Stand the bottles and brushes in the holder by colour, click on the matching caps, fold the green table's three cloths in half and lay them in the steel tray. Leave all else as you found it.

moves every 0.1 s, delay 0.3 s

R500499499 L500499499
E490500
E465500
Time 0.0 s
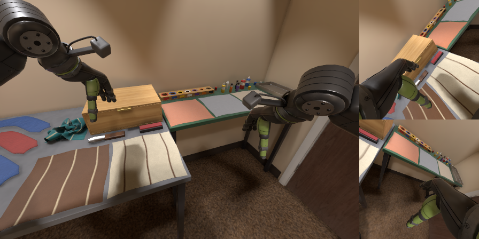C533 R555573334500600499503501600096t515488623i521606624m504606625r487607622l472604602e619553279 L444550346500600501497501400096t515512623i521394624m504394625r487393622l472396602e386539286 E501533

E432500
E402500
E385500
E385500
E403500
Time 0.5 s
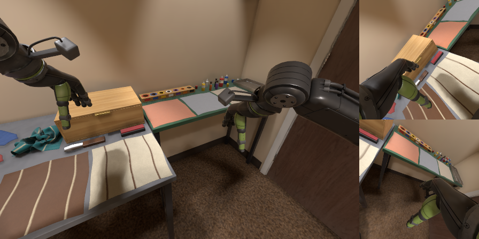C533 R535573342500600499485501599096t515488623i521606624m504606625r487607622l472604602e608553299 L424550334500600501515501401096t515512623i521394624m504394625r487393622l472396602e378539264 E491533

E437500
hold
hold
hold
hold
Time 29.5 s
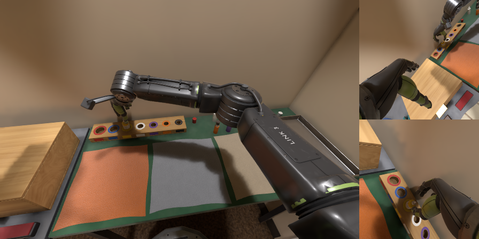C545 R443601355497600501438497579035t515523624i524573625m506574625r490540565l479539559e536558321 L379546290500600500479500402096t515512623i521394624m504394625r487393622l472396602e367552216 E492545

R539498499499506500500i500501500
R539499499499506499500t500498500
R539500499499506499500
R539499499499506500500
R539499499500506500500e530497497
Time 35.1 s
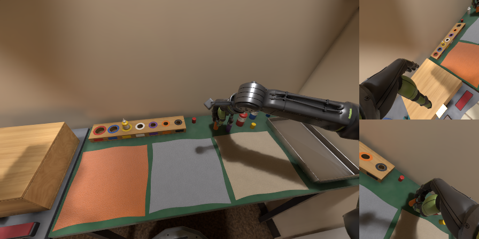C545 R538606355500600500486500599012t515532624i524559626m506558625r490540558l479540552e612558297 L378546290500600500479500402096t515512623i521394624m504394625r487393622l472396602e367552216 E492545

R466499504500495500500
R466499504500495500500
R466499503500495501500
R467499503500495500500
R466499504501495500500
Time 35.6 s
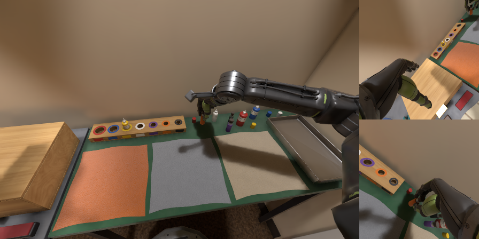C545 R521602357501600500478500598012t515532624i524559626m506558626r490543556l478541551e600556308 L378546290500600500479500402096t515512623i521394624m504394625r487393622l472396602e367552216 E492545

R466499504501495501500e473498513
R466499503500495501500
R467498503500495500500
R469501503500495500500
R473506503501496500500
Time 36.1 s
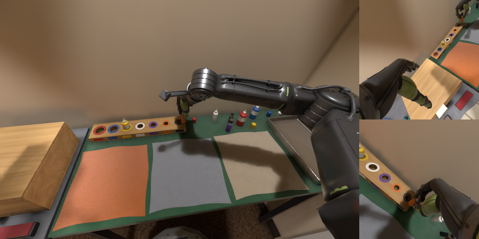C545 R502602359500600500468500595012t515532624i524559626m506558626r490543556l478541551e585556317 L378546290500600500479500402096t515512623i521394624m504394625r487393622l472396602e367552216 E492545

R481509502501497501500
R490509501500498501500
R496506500
hold
hold
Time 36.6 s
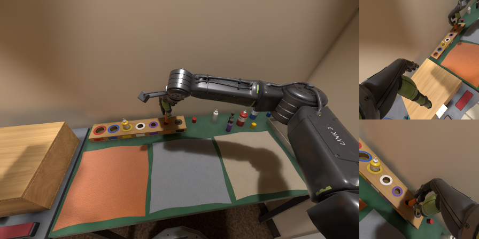C545 R486604361500600500461500592012t515532624i524559626m506558626r490543556l478541551e571558321 L378546290500600500479500402096t515512623i521394624m504394625r487393622l472396602e367552216 E492545

hold
R501501499502500501500
R501503499504500501500
R502504499
R502503500
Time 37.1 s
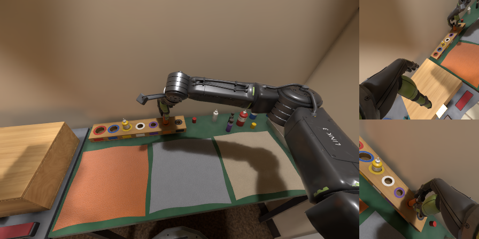C545 R484606361500600500460500592012t515532624i524559626m506558626r490543556l478541551e570559321 L379546290500600500479500402096t515512623i521394624m504394625r487393622l472396602e367552216 E492545

hold
hold
hold
hold
R501499498
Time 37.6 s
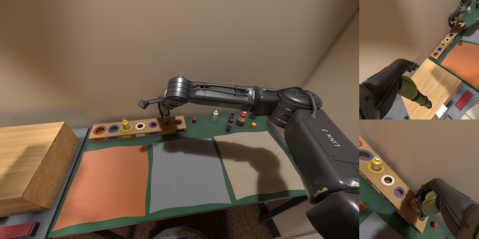C545 R484608361499600503460497592012t515532624i524559626m506558626r490543556l478541551e571560321 L378546290500600500479500402096t515512623i521394624m504394625r487393622l472396602e367552216 E492545

R501501498
R501503499
R501504499
R501505499e500500500
R501506499
R501506499
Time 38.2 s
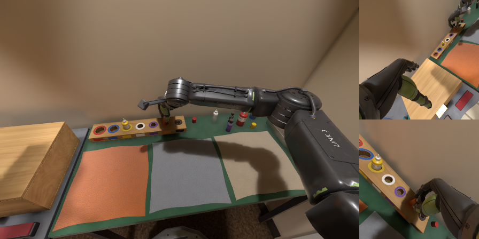C545 R484609361499600503460497592012t515532624i524559626m506558626r490543556l478541551e571561321 L378546290500600500479500402096t515512623i521394624m504394625r487393622l472396602e367552216 E492545

R501505499
R501503500
R501501500
hold
Ri499494498m500495498
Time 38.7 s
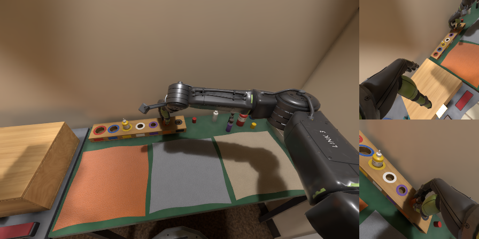C545 R484613361499600503460497592012t515532624i524559626m506558626r490543556l478541551e571562321 L378546290500600500479500402096t515512623i521394624m504394625r487393622l472396602e367552216 E492545

Rt500511497
Rt500508498i499495498m500496498
Rt500503499i500499499m500499499
Rt500499500i500502500m500501500
Rt500497500i500504500m500504500
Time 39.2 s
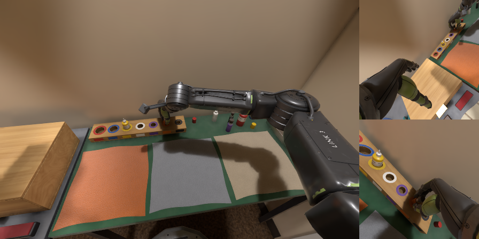C545 R484613361499600503460497592011t515532624i524559625m506558626r490543556l478541551e571562321 L378546290500600500479500402096t515512623i521394624m504394625r487393622l472396602e367552216 E492545

R501500499t500495500i500505500m500506500
Rt500487500i500513500m500515500r500499502l500499502
Rt500492500i500510500m500511500r500498506l500498505
Rr500499504l500499504
Rr500499503
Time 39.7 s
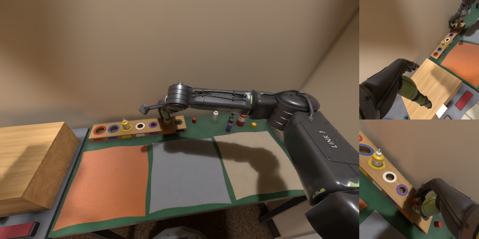C545 R484613361499600503460497592020t515528624i524564625m506563625r490543556l478541551e571562321 L378546290500600500479500402096t515512623i521394624m504394625r487393622l472396602e367552216 E492545

Rr500500502l501500502
hold
Rr500500502
Rr500500502l500500502
Rr500500502
Rr500500502l500500502
R501497500
R501490499r500499501
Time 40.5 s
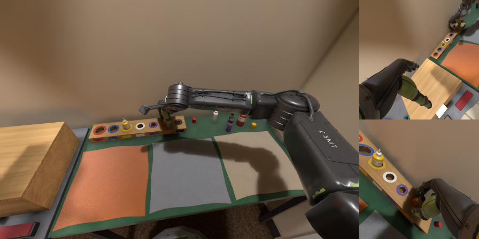C545 R484613361499600503460497592037t515521624i524572625m506573625r490541564l478539558e571562321 L378546290500600500479500402096t515512623i521394624m504394625r487393622l472396602e367552216 E492545

R501481499r500499501
R501472499
R504467498
R516473498500498500500e515484497
R529484498500497500500
R536492497499497500500
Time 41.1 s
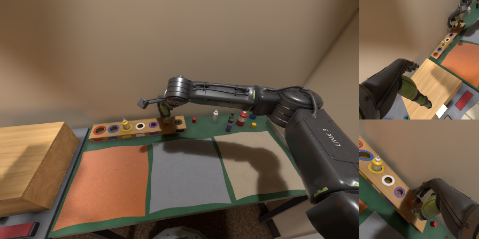C545 R484606361499600503460497592037t515521624i524572625m506573625r490540566l478539559e571559321 L378546290500600500479500402096t515512623i521394624m504394625r487393622l472396602e367552216 E492545

R538497497499497500500
R538499497499497500500
R537499497500497500500
R537499497500497500500
R538500498499497500500e532499480
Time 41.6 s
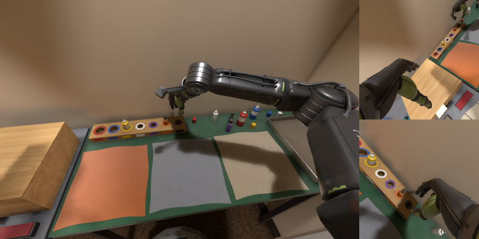C545 R499598360499600503456497590037t515521624i524572625m506573625r490540566l478539559e585555317 L378546290500600500479500402096t515512623i521394624m504394625r487393622l472396602e367552216 E492545

R538500497499497500500e530496479
R538499497499497500500
R537499498499497500500
R537499498499497500500
R538500497499497500500
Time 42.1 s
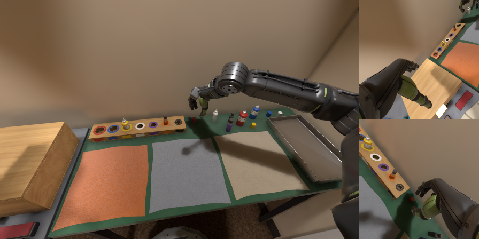C545 R520598359499600502451498587037t515521624i524572625m506573625r490540566l478539559e603555306 L378546290500600500479500402096t515512623i521394624m504394625r487393622l472396602e367552216 E492545

R538500497500497500500
R536502498500497500500
R534506498499497500500
R528516498499498500500
R521524499
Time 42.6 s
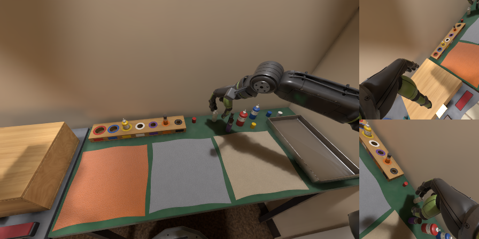C545 R540598358499600501446498584037t515521624i524572625m506573625r490540566l478539559e616556292 L378546290500600500479500402096t515512623i521394624m504394625r487393622l472396602e367552216 E492545

R512527500500499500500
R504526500
R500521500
R500514500
R500507500
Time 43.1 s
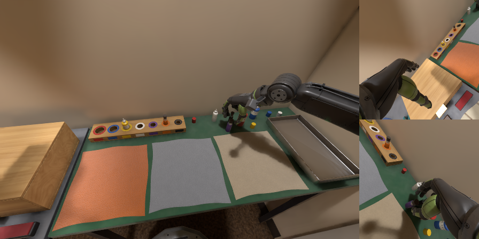C545 R553608357499600500443499582037t515521624i524572625m506573625r490540566l478539559e622559284 L378546290500600500479500402096t515512623i521394624m504394625r487393622l472396602e366552216 E492545

hold
hold
hold
Rt500505500i500495500m500495500
hold
Rt500505500i500495500m500495500
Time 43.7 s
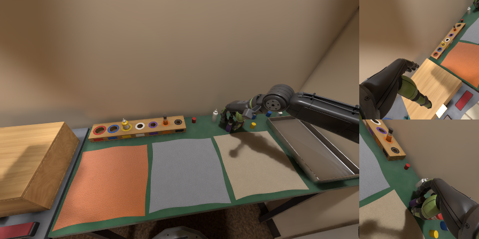C545 R553615357499600501442499582037t515521624i524572625m506573625r490540566l478539559e622560284 L378546290500600500479500402096t515512623i521394624m504394625r487393622l472396602e366552216 E492545

Rt500504500i500495500m500495500
Rt500504500i500495500m500495500
Rt500504500i500495500m500495500
Rt500504500i500495500m500494500
Rt500504500i500495500m500495500
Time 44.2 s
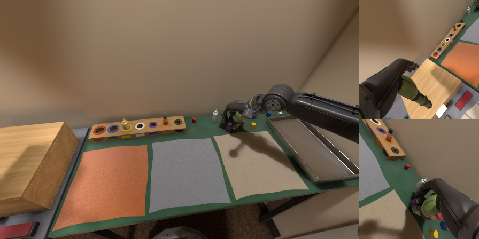C545 R553615357499600501442499582023t515527624i524566625m506566626r490540566l478539559e622560284 L378546290500600500479500402096t515512623i521394624m504394625r487393622l472396602e366552216 E492545

Rt499500500i500495500m500499500
Ri499495500
Rt500503499i499499500m500498499
Rt501509498i499499499m500495498r500500499l501500499
Rt502512498i499498499m500494498r500500497l501500497
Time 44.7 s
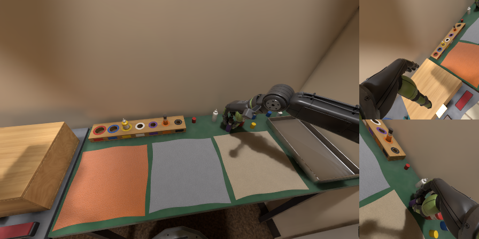C545 R553615357499600501442499582016t515529625i524559626m506561626r490540566l478539559e622560284 L378546290500600500479500402096t515512623i521394624m504394625r487393622l472396602e366552216 E492545

Ri499497499
Rt501509498i499496499r500500497
Rt500509497i499495498r500500497l500500498
Rm500494497l500500498
Rt500510497r500500497l500500498
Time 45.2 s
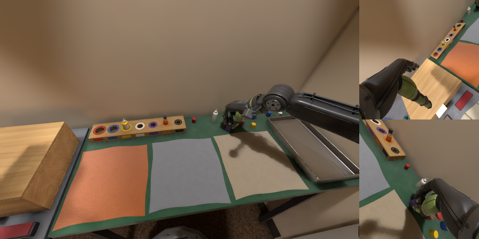C545 R553615357499600501442499582014t516531625i523559626m506561626r490540563l479540557e622560284 L378546290500600500479500402096t515512623i521394624m504394625r487393622l472396602e366552216 E492545

Rr500500497l501501498
Rl501501498
R501498500t500511497r500501498l500501498
R501490500r500501498l500500498
R501481500l500501498
